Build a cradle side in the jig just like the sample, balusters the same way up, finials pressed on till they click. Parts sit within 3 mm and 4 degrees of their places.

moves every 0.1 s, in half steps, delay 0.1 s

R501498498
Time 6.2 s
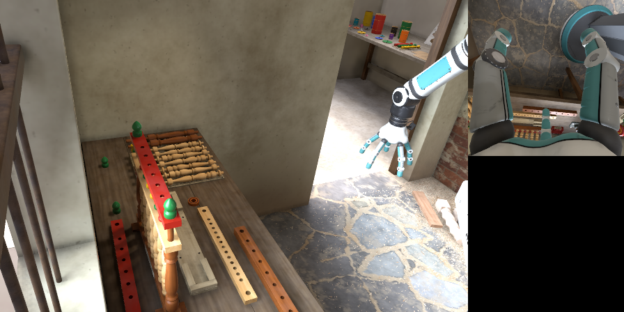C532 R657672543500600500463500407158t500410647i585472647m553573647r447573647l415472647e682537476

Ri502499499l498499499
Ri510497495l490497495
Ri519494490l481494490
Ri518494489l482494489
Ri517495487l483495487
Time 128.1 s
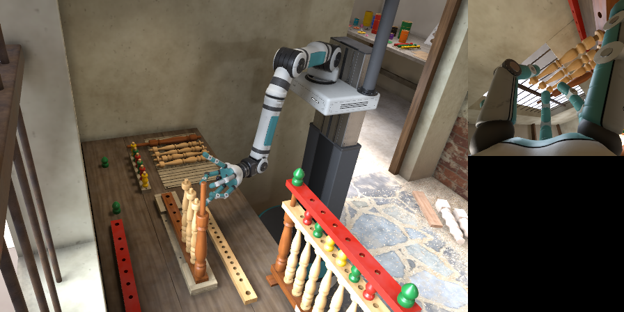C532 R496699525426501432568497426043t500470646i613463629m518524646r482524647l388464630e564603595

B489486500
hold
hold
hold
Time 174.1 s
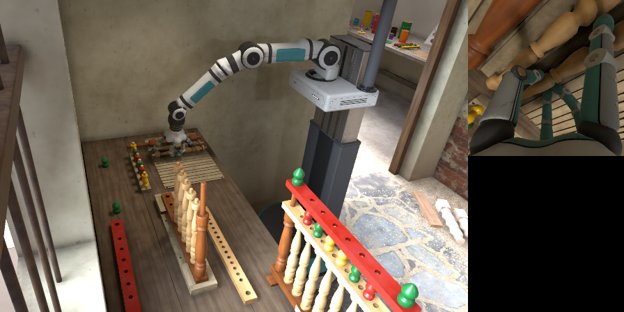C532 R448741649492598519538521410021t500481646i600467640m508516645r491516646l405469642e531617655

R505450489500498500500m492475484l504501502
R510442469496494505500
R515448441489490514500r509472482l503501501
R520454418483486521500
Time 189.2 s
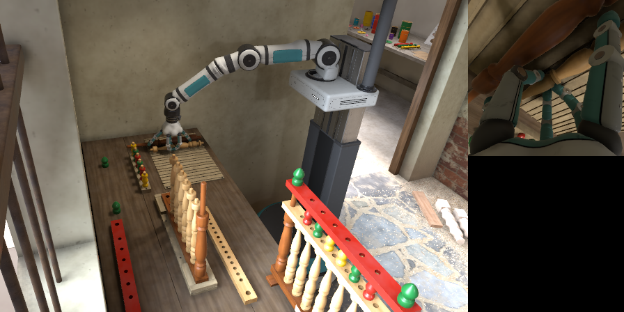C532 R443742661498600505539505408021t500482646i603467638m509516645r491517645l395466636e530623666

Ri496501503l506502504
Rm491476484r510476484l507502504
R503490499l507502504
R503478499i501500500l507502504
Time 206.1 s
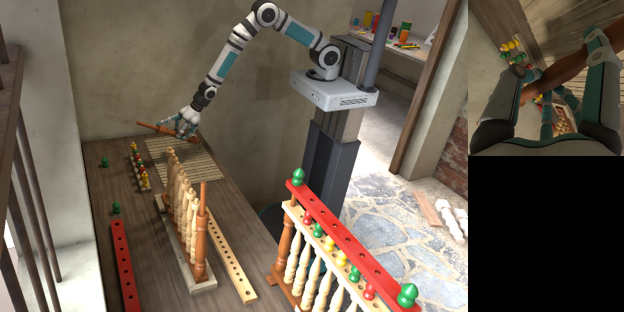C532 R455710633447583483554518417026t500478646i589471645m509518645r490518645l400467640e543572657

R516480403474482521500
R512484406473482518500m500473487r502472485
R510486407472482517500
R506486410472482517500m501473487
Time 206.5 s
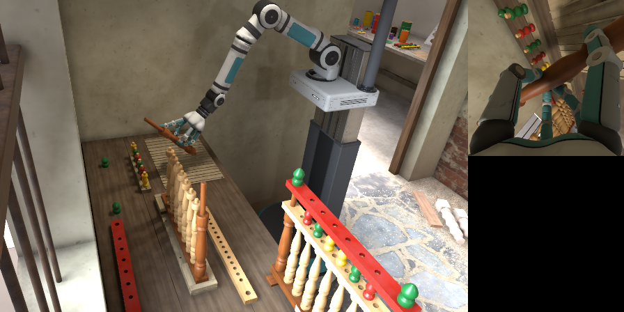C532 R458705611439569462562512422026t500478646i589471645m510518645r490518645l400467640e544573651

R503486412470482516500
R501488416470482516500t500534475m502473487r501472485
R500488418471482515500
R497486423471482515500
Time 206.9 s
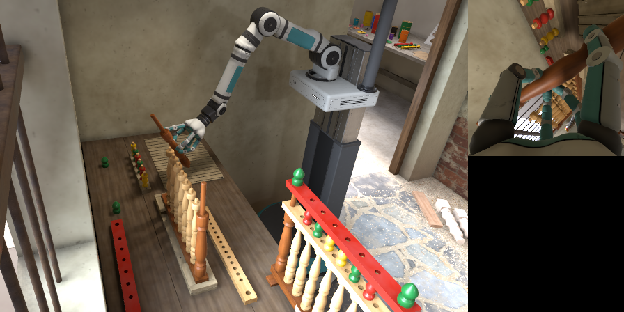C532 R458702591438551441571504430026t500478646i589471645m510518645r490517645l400467640e542580646

R496486427468482516500m503473487r500472485
R493486432468482516500
R493486437471482515500
R493484441471482515500m504473488r499472486
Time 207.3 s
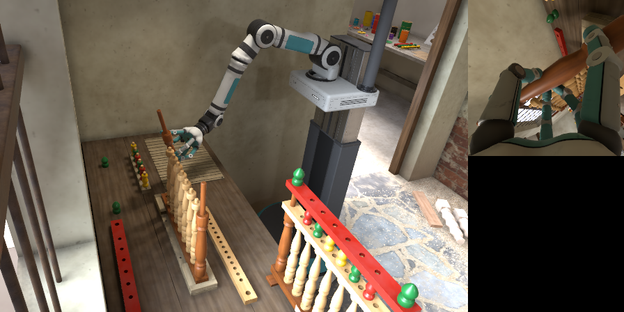C532 R458699574443529423580498439026t500477646i589470645m510518645r490517645l400467640e539592642

R493484446470482516500
R492490452473486514500m505473488r498472486
R491496460480488510500
R491500469488492507500
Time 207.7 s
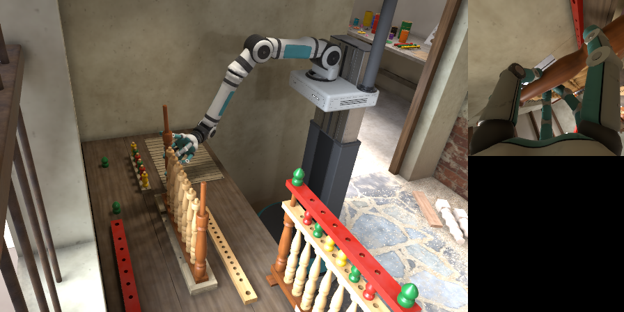C532 R456696561451506413587495451026t500477646i589470645m510518645r490517645l400467640e538607639

R492506480i500501500m506473488r497472486
R495504491
hold
R501496503m507473488r496472486
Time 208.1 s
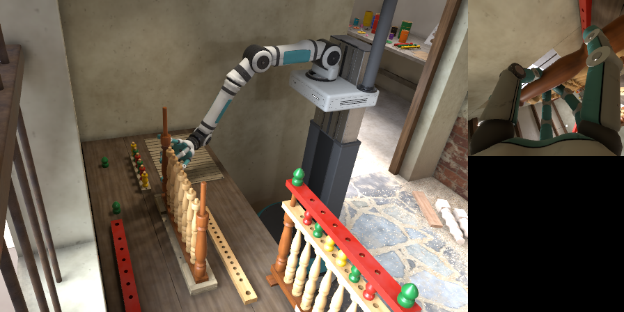C532 R454697555454500411589495454026t500477646i588471645m510518645r489517645l400467640e538615637

hold
Rm508473488r495472486
R501498503499500502500
hold
hold
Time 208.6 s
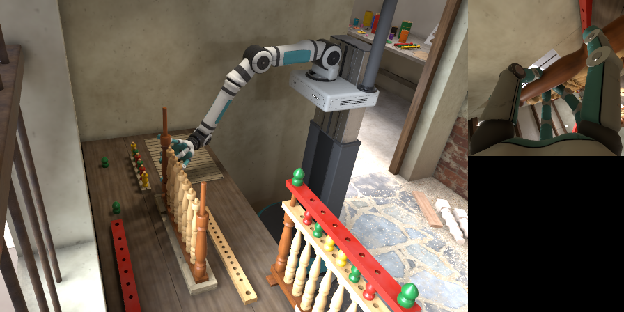C532 R454697555454500411589496454026t500477647i588471645m510518645r489517645l400467640e538615637

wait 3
R500496504
Rt500536474m508473489
R500496504
hold
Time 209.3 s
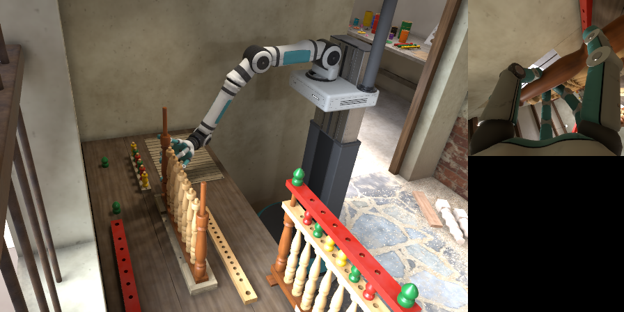C532 R454697555454500411589496454026t500477647i588471645m511518645r489517645l400467640e538615637

hold
R502498505
R505498509
R506500510
R505498509
R504498506
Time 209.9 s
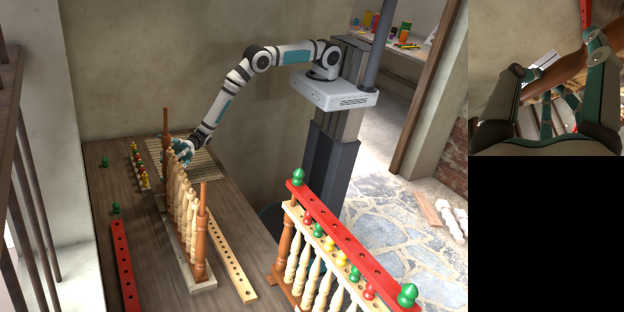C532 R455698556454500411589496454026t500477647i588471645m511518645r489517645l400467640e537615638

hold
hold
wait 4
R501500503
R502504505
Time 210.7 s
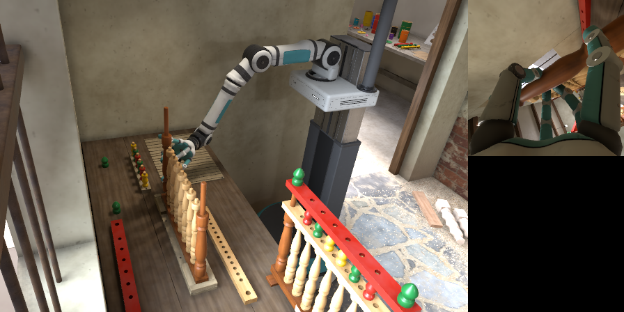C532 R455698557454500411589496454026t500477647i588471645m511518645r489517645l400467640e537615638

R502508505
R503508504
R501508503
R501506503
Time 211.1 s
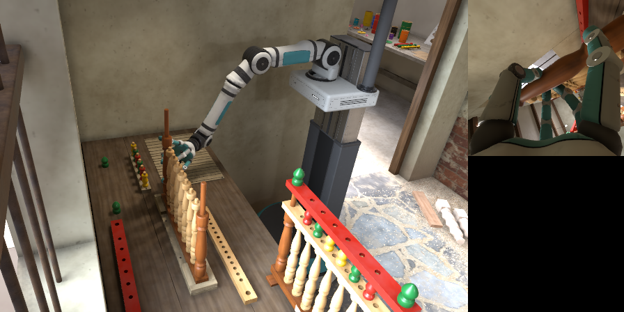C532 R455700557454500411589496454026t500477647i588471645m511518645r489517645l400467640e537616638

R501504503
R501504503
hold
R503500504
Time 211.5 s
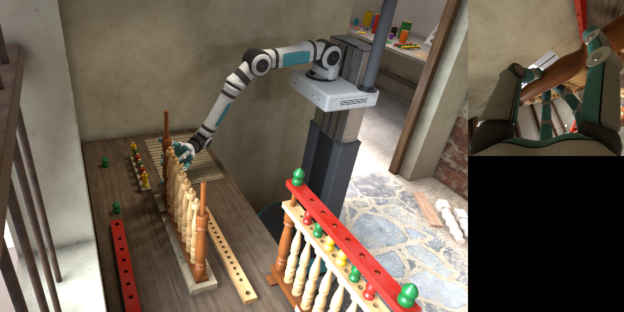C532 R455702557454500411589496454026t500477647i588471645m511518645r489517645l400467640e537618638

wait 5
Rt499536473m508473489r495472487
hold
hold
R500502500502500501500
R501508498504500500500t499534475m510474490r494474488
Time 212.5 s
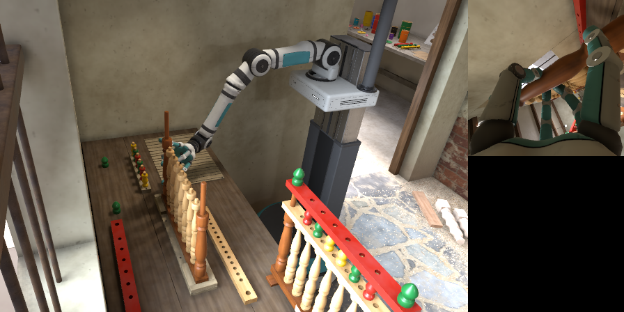C532 R455702557454500411589496454027t500477646i588471645m511518646r489517645l400467640e537619638

R501510498t499530480m510479492r494478491
R501508498504500500500t499527483m509481494r494481493
R501508498t499524485m508484495r495483494
R501506498503500499500t499518490m501490496r500490496
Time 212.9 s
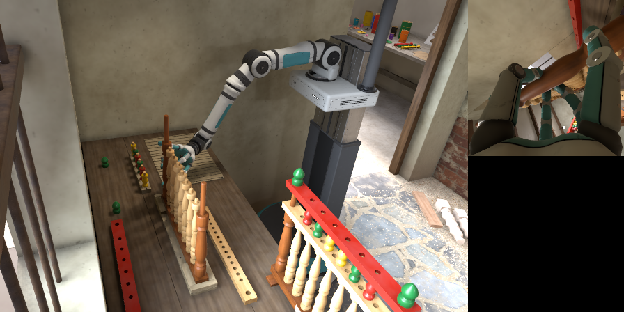C532 R455705556454503411589497454028t500477647i588471645m513518646r488517646l400467640e538620638

Rt500506497m501496499r499496499
Rt500499500m500499500r500499500
Rm501500500r499500500
hold
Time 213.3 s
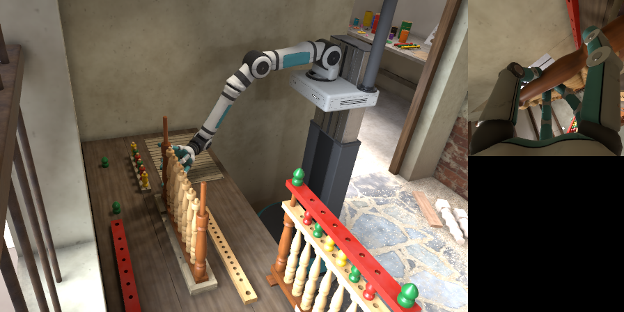C532 R455706556454504411589497454031t500475647i588471645m513519647r488518646l400467640e538621637

Rt500500499m501500499r499500499
Rt500498499i502499499m503502499r498502499l499500499
Rt500494500i509497496m505505500r494506500l495499496
Rt500491500i518495490m508508501r492509501l491497493
Rt500494500i517495490m505506501r494507501l492497494
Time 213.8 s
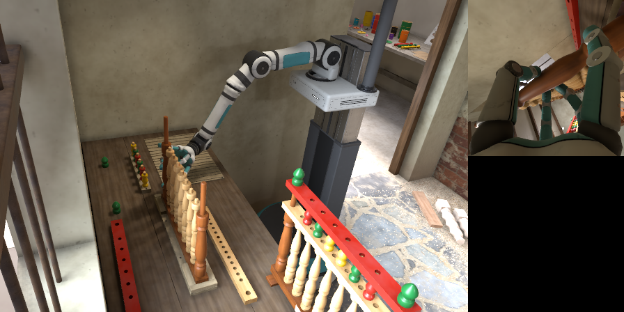C532 R455706556454504411589497454037t500472646i590470644m515522646r486521645l401468641e538621637

Ri514496490
Ri509497493m500501500l493498494
Rl494498494
Ri503499497l496499496
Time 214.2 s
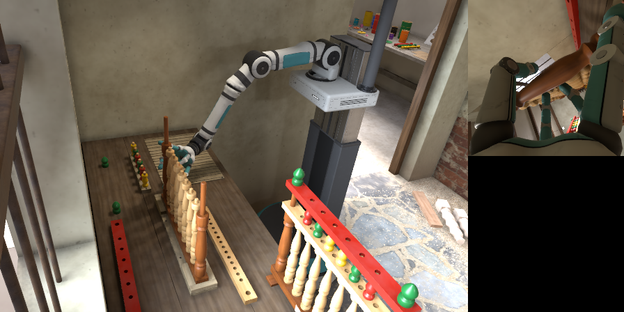C532 R455706556454504411589497454052t500466646i610464632m520528647r480528646l392465634e538621637

Ri503499497l496499496
Rl498499498
hold
Rl497499498
R505496509l496499496
R511496519
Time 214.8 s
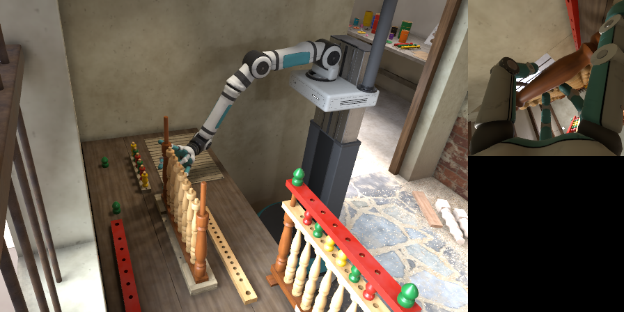C532 R455706556454504411589497454052t500466646i611464631m520528647r480528646l391464632e538621637

R516496535
R521494548
R519488558
R511478565
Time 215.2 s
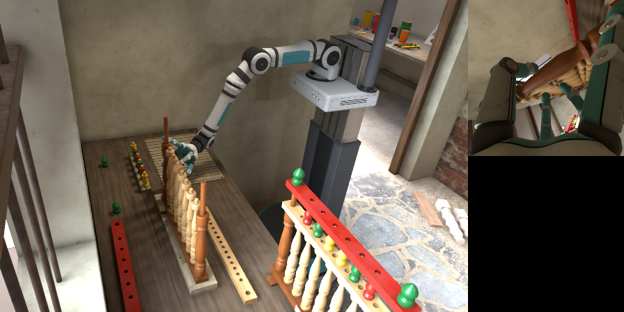C532 R458705562454504411589497454052t500466646i611464631m520528647r480528646l387463629e537616640

R495466575
R479454579499500497500
R470446581
R469442583
